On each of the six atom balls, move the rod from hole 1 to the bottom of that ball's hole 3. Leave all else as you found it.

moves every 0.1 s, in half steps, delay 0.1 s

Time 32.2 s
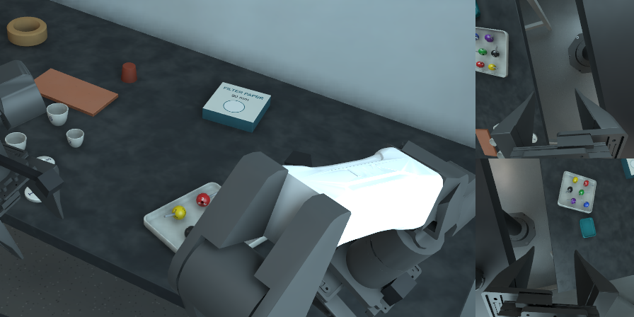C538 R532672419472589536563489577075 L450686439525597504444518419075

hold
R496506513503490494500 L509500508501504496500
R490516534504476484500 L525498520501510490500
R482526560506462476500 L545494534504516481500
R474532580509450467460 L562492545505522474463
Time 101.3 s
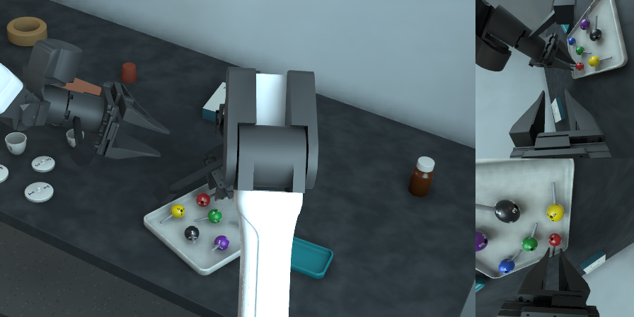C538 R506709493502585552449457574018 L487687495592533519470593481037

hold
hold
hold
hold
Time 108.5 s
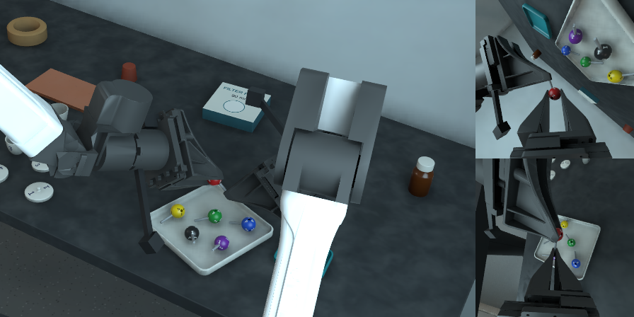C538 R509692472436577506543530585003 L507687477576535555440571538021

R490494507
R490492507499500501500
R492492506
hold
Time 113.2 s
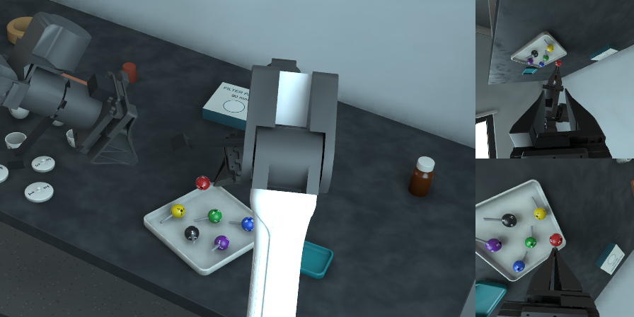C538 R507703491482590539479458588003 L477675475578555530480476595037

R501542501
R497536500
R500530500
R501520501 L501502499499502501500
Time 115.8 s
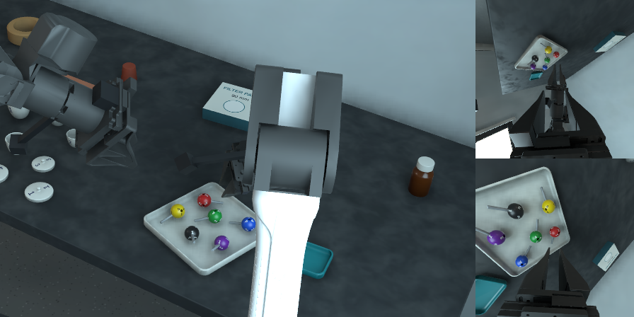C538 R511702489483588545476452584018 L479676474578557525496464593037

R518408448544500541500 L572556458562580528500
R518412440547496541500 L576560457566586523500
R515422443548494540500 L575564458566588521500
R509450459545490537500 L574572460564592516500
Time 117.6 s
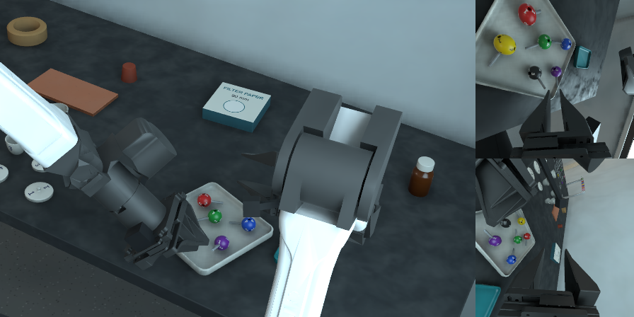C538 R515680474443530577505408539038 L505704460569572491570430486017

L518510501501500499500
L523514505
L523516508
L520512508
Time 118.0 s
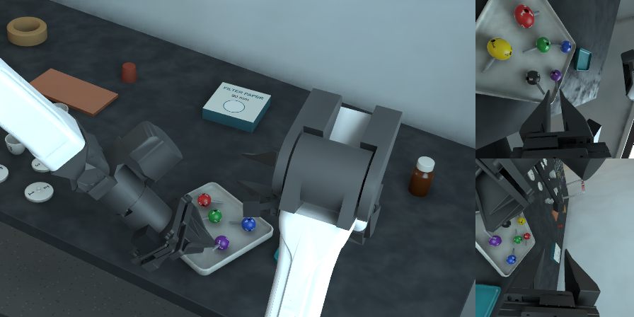C538 R515680474443530577505408539038 L508706460569572491570430485017

L516506507500498500500
hold
hold
L499504501
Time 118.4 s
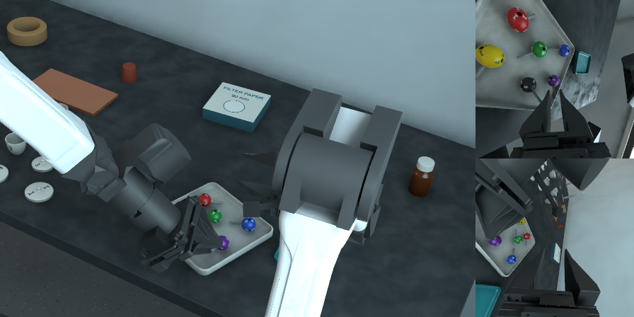C538 R515680474443530577505408539038 L510707461570571491570430486017

L499504501500500500482
hold
hold
hold
hold
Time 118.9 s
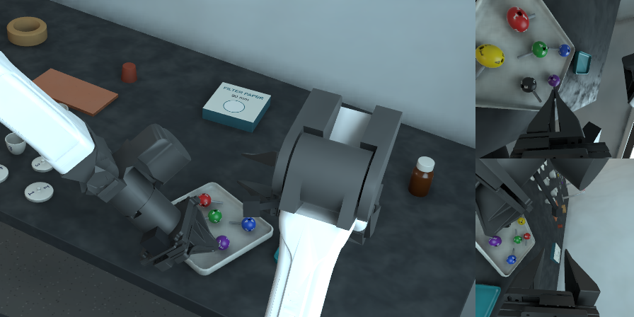C538 R515680474443530577505408539038 L510707461570571491570430486003

hold
L499480499
L499460499496496502500
R496500499500496500500 L499454501477478501500
R493500499 L499462504453458500500
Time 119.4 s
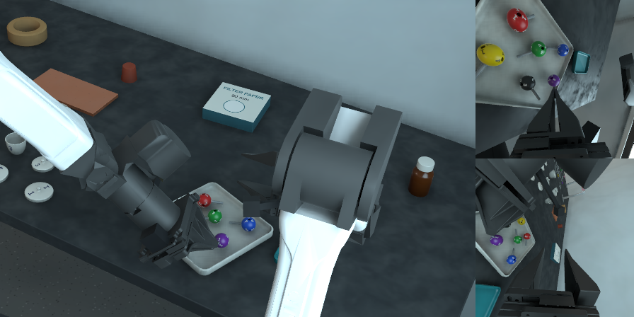C538 R515680474443530577505408539038 L510704461569571491570430487003

R492500500500496500500 L497466509432440499500
R493502499500496500500 L495466511419432501500
R493502499500494500500 L494470519415430503500
R493502496 L494478524412428506500
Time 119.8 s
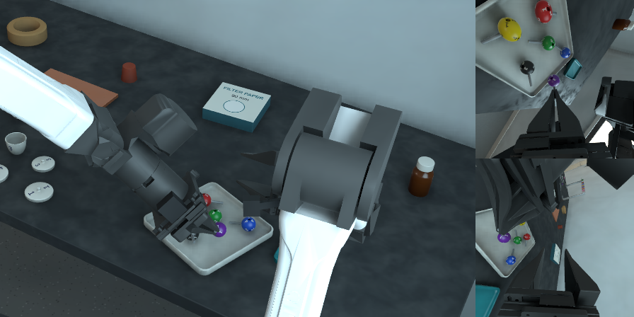C538 R514680474442530576504408539038 L509698463573568489566435537003

R493502496500496500500 L495482526412430506500
R491504497500496500500 L494486527410430506500
R491504497500494500500 L494486527410432506500
R493504499 L494484527408434504500
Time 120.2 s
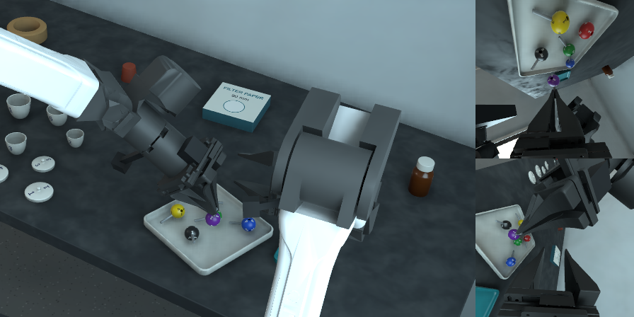C538 R513680474440529575503408539038 L508694468577563487537474589003

R493504499500496500500 L494482527407436506500
R493504499500496500500 L494482527407438506500
R493502499500496500500 L495480528404440506500
R493502499500496500500 L497478530404440506500
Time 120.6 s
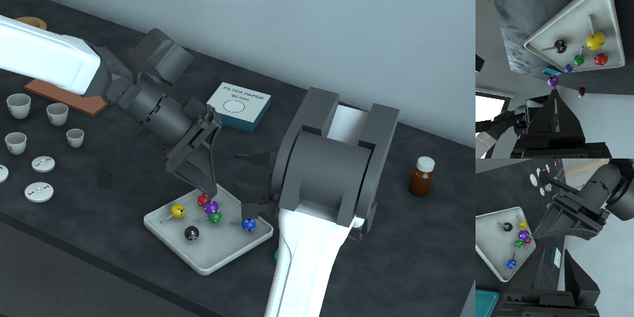C538 R512681474439530573503408539038 L507690473581556485495532595003

R494504500500494500500 L498478528404442506500
R494504500 L497478530401444506500
R493504502500496500500 L497480527401448506500
R492502500500496500500 L497480527401450506500
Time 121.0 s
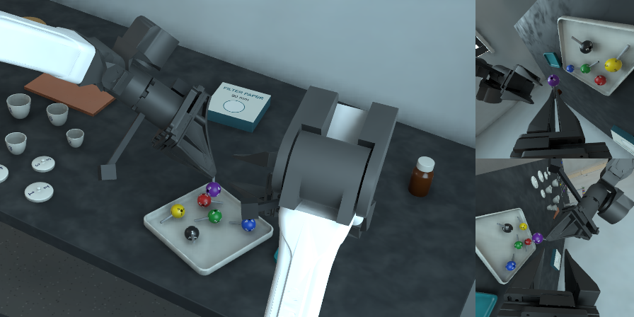C538 R511681474437529572502408539038 L507686479585550484463578550003

R493502499 L497482524417458504500
R496502499500496500500 L499488516438470505500
R497502497 L497496509465484503500
hold
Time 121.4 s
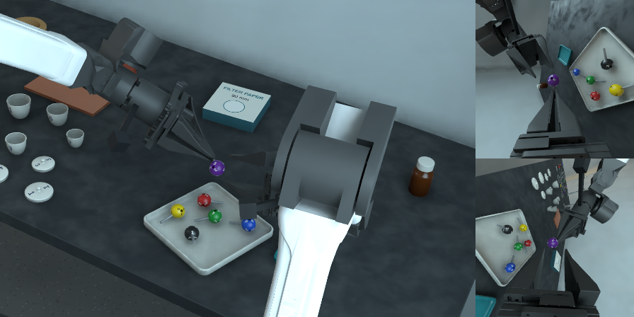C538 R510681474436529571501408539038 L506683483588544483454588491003

hold
L501500499497500500500
hold
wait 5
R495504509499500501500
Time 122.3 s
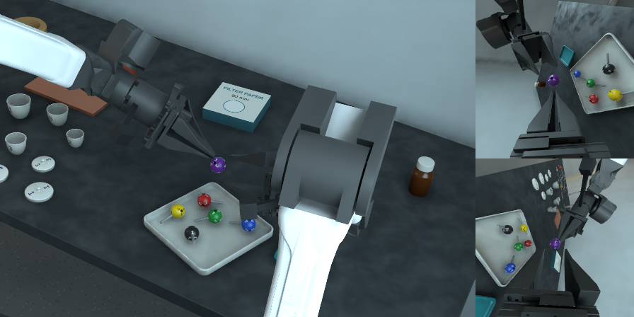C538 R510681474436529571501408539038 L506683484589543483454587484003

R489506517
R482506525497500503500
R477506525
R479506519
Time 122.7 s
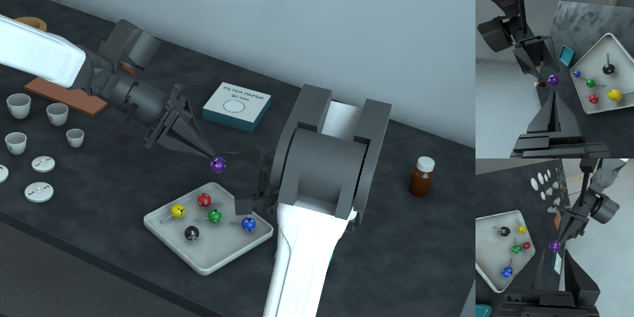C538 R508682477435529570502408540038 L506683484589543483454587484003

R485504513499502501500
hold
hold
hold
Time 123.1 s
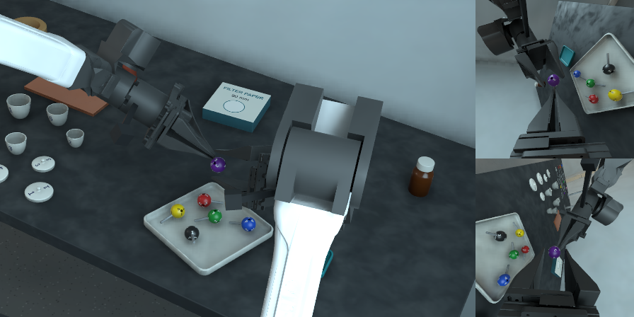C538 R505683479435530570503409541038 L506683484589543483454587484003

R500500503500500500462
hold
hold
hold
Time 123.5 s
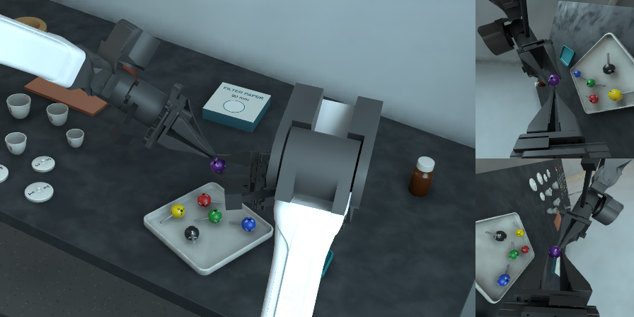C538 R505683479435530570503409541022 L506683484589543483454587484003

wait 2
R501502496499498501500 L499506513501496501500
R501504490497496503500 L498508528507492504500
R497504486496494504500 L500508535510490504500
R492504482496492504500 L498506542511486502500
R491506480495490506500 L499508545511484502500
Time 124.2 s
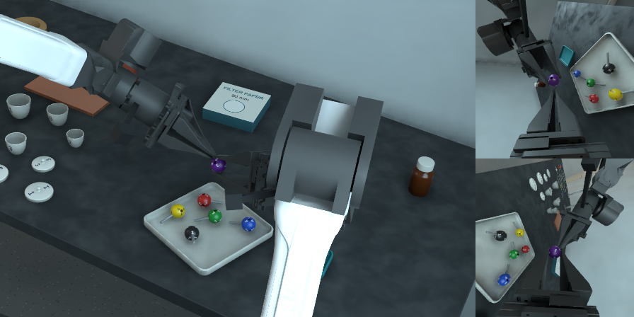C538 R506683479436530570503409541022 L506683485588544484454587484003

R489506479 L499510548513484504500
R488504478 L500510550513484504500
R489504476493488507500 L500512550513482504500
R491502480
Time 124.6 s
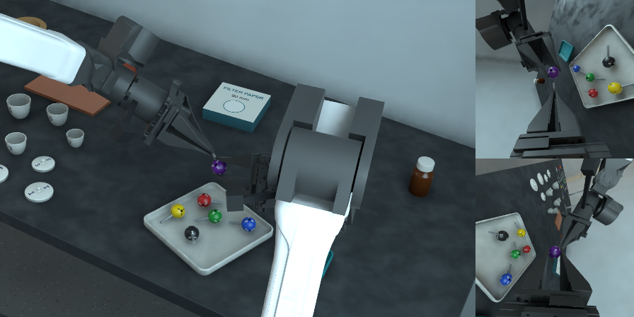C538 R506684478434530569503409542022 L505684489588546489453587485003

hold
R497500494
hold
R497500497497498500500 L503500506506498500500
R496498499485502505500 L506486508523504496500
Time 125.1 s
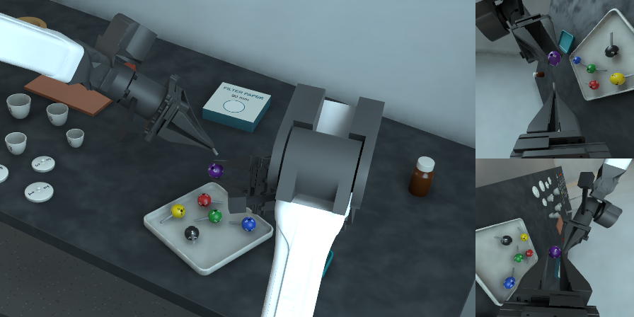C538 R505684477432530567504410544022 L505684492588546493453587486003

R496492502471508511500 L507468510544512492500
R499492504454516514500 L507450507567520487500
R499494504443520517500 L506442500583524485500
R499496504434522518500 L502444486591524484500
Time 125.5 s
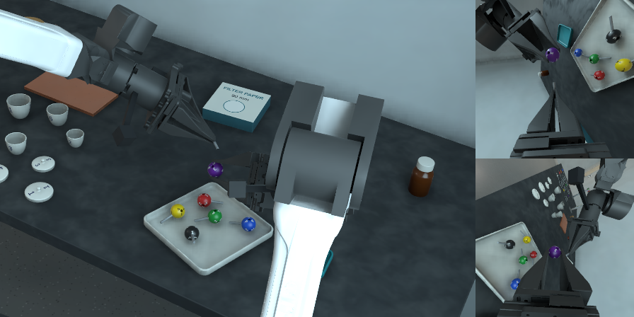C538 R504683477433537564511419558022 L506680492590544497457590510003

R499496504431522518500 L501454473593522486500
R499500504431524515500 L497470462593520486500
R500502503433524513500 L496484455592516487500
R500500503442520509500 L494498459578512491500
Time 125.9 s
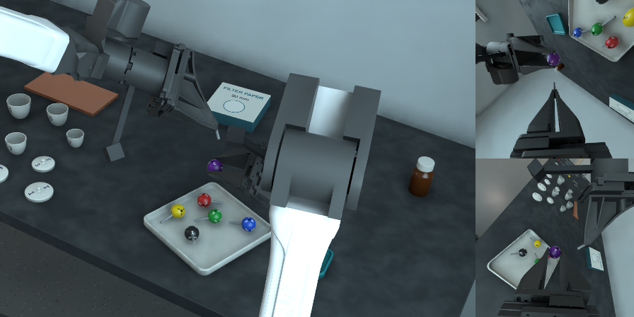C538 R504683477436555553528452583022 L506672488594534507470571564003

R500502503456514506500 L493504469559508493500
R499504501473508502500 L497504480535506495500
R500504500487504502500
hold
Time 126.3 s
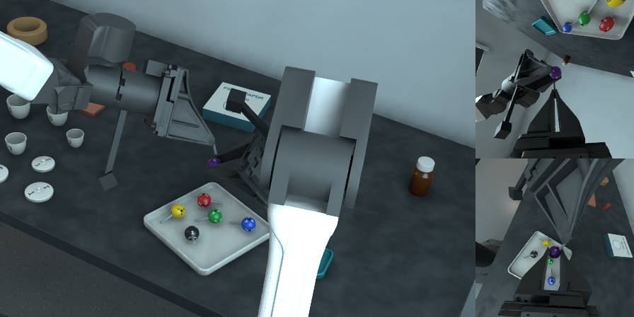C538 R504683478438567541538480590022 L505673482596526512478541588003

hold
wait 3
L496504504499500499500
L492510506
L493512504496500499500
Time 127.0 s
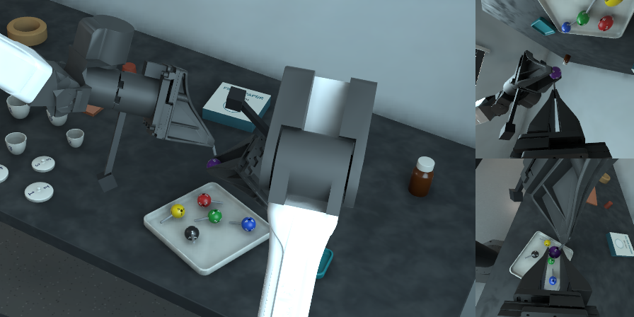C538 R504683478438567541538481590022 L505673481596525512478541589003

L496514502
L501514496
L504514493500500500500
L505512494
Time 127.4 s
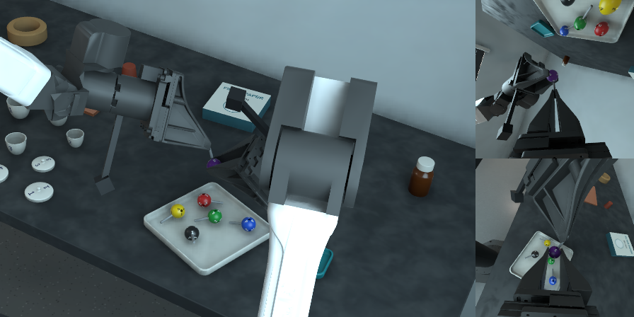C538 R504683478438567541538481590022 L504676481596525512478542588003

R500500500 L504514496
hold
hold
L498510496
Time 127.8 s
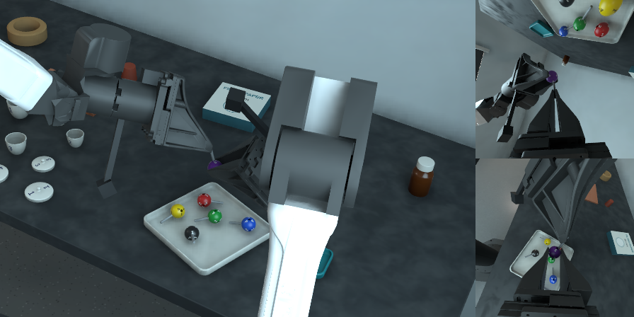C538 R504683478439568540539481590022 L505677481596524512479541589003

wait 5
L496500499497500500500
L494490503496500499500
L494488500
L500492494
L501498496
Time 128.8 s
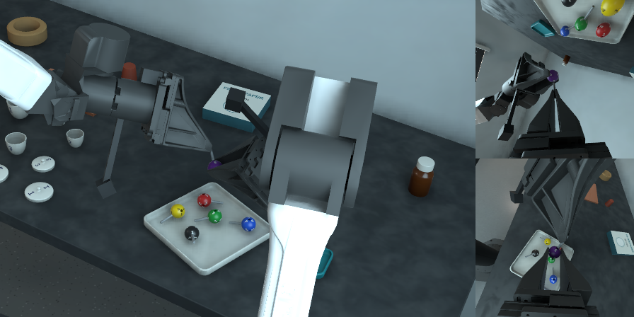C538 R504684478439568540539481590022 L505676481596524512479542588003

L501504499
L503508497
L504512496
L503512494
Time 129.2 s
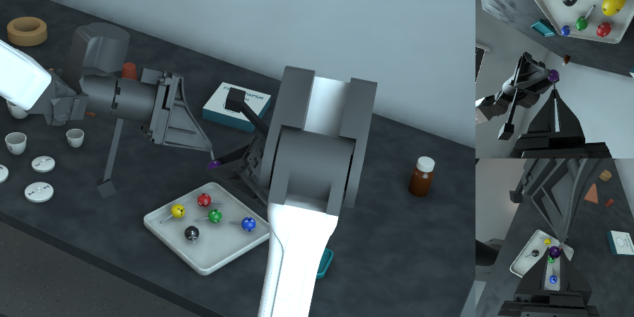C538 R504684478439568540539481590022 L505676481596524512479543588003

L501512493
hold
hold
hold
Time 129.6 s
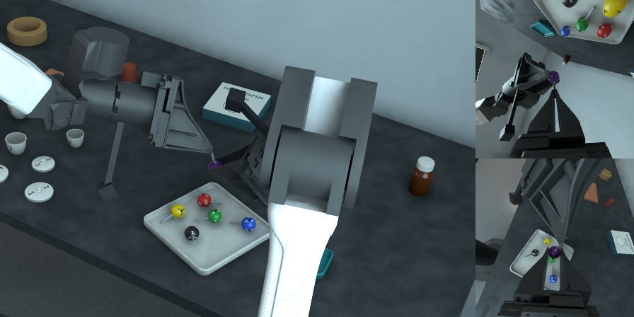C538 R504684478439568540539481590022 L505677480597522512479542588003

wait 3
R496494502501500501500 L497510497496502504500
R497490503504500501500 L496514496493504507500
R495478506509498505500 L494526486490506510500
R490464510514496511500 L494540475488506513500
R486454515517494514500 L489552468484506517500
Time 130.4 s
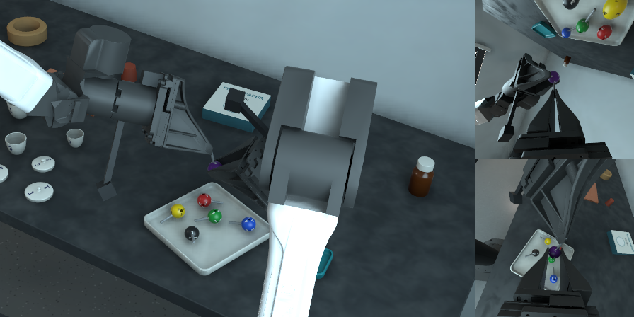C538 R504683477439568541539481590022 L505677480597524511480543588003

R482444519523492516500 L485564461479508522500
R481436520528490520500 L480572457475508526500
R479428522532490522500 L476582453473510529500
R475424523533488523500 L472586449471510531500
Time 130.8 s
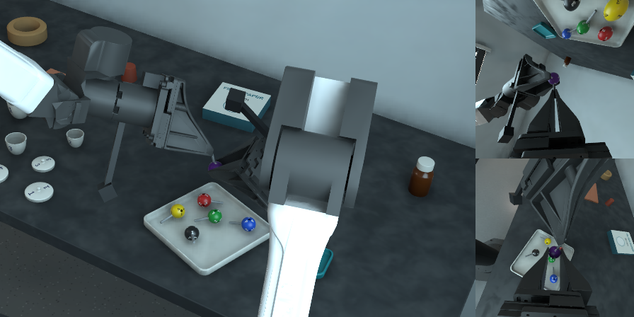C538 R504683478439568541539481590022 L506678479596525510480544588003

R475420523535488524500 L470590447470510532500
R477422522 L470586447
L470584450473510532500
hold
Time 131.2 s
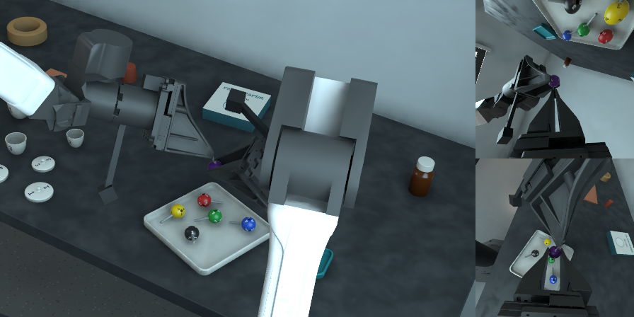C538 R504683478438567542539480590022 L506679479596525509480545587003

hold
R489452512520492514500 L481548474484504520500
R500480503509496505500 L490516496495500509500
R505500494499500499500 L496494510503496500500
R505514491491502495500 L502476521507494493500
R505516491491502495500 L505472518508494491500
R507514493491502495500
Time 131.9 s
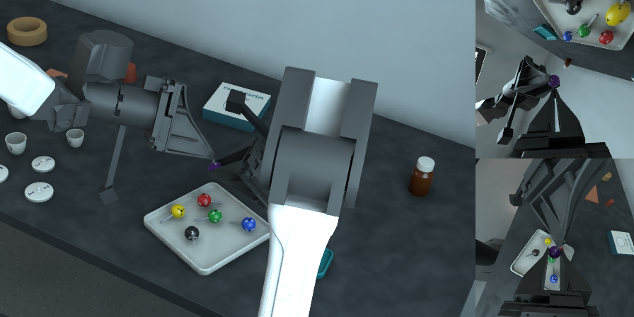C538 R505684477439568541539481590022 L506678480596524511479544587003

hold
hold
R497502497499500499516 L503492503503500497500
R493490502501500501500 L500506494501502501500
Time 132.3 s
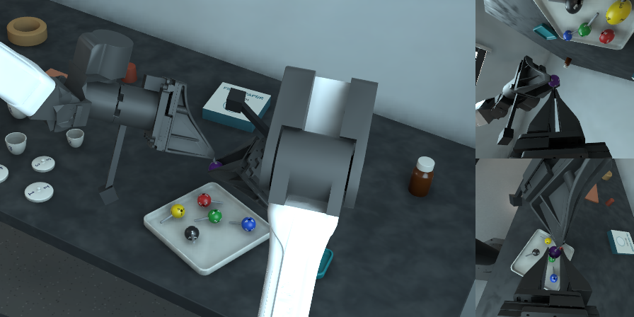C538 R505684477440569540539481590022 L506678480597523511479544588003

R510484495 L501506493509502505500
R527480489504500501500 L501506496522504509500
R534482488511498500500 L505514489549514518500
R534484493520498499500 L509522478572524529500
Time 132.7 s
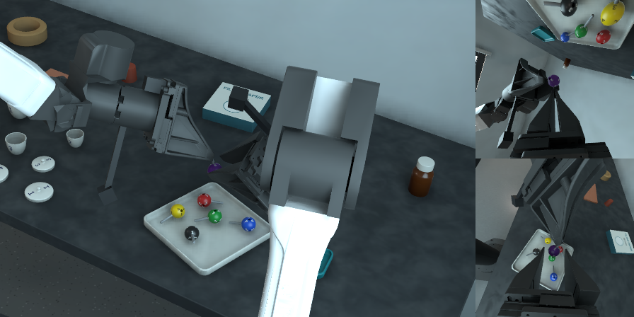C538 R507682476439568541539481590038 L506679479596526511480538590003

R530488498524498498500 L511528474586534534500
R528490502527498498500 L509530473589538537500
R526494508527498498500 L508532471586544537500
R523496511527498498500 L508534471585548538500
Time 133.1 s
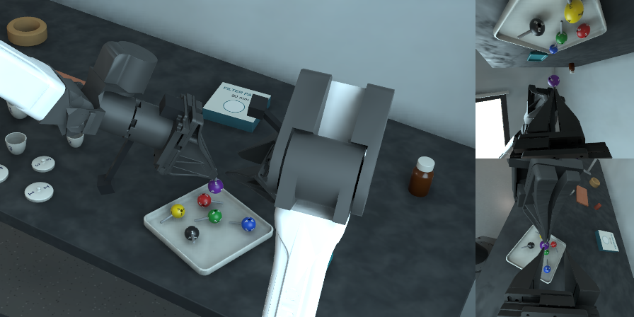C538 R513680476440563549538469587038 L508684475591540509496487599003

R516494509527498498500 L509534470583552537500
R510494507527498498500 L508534471582556536500
R506494503527498498500 L508534471579560536500
R503494500527498498500 L508534471575564534500
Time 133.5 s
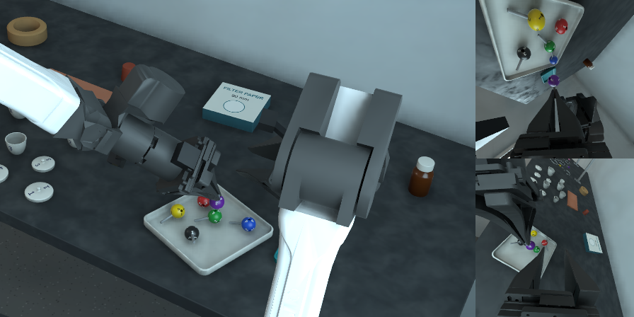C538 R516679478440555559537454581038 L509690469582557506535442574003

R500496500525498496500 L508536474572566535500
R499498501525498496500 L506538479569566532500
R499500501524498495500 L504538484557560527500
R500500500521498495500 L502540489543546521500
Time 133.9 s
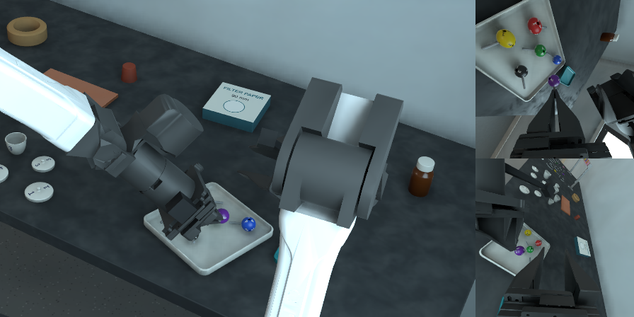C538 R516679478441546566535441573038 L511696464570571504569430519003

R500502500514500497500 L501542493526528513500
L501542499
L501536499
L501528501
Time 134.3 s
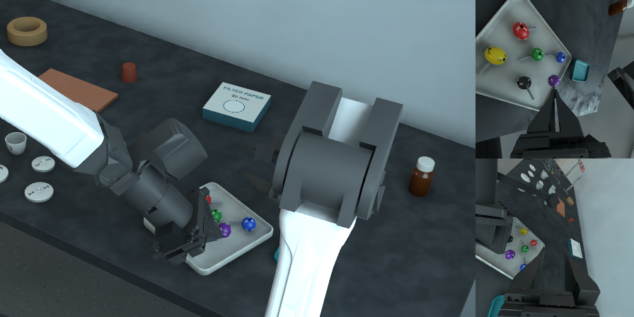C538 R516679478442541570533433566038 L511704463564577504577437490003

L501518501
L503512500
L500506500
hold
